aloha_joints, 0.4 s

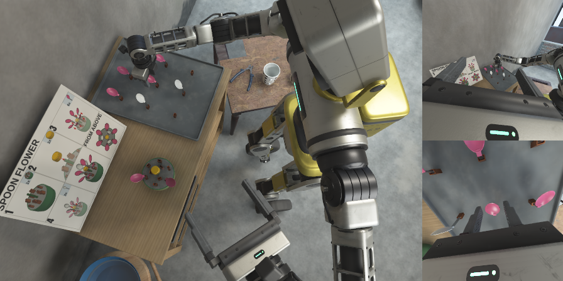R joints 40 28 -27 62 37 -92 33, 523 -324 61, 0 0 -100, -43 -91 0, 46. L joints 6 74 40 124 -43 63 -34, 332 234 578, 43 -89 -16, -90 -40 -19, 110. Torso joints 475. Base. Camera 356 283 1113, -4 -29 -96, -99 12 0
[0.113, 1.286, 0.690, 2.161, -0.755, 1.091, -0.586, 1.00, 0.696, 0.480, -0.474, 1.080, 0.651, -1.612, 0.579, 0.42, 0.475, 0.000, 0.000, 0.000]

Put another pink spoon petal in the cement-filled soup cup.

[0.113, 1.286, 0.690, 2.161, -0.755, 1.091, -0.586, 1.00, 0.696, 0.480, -0.474, 1.080, 0.651, -1.612, 0.579, 0.16, 0.475, 0.000, 0.000, 0.000]
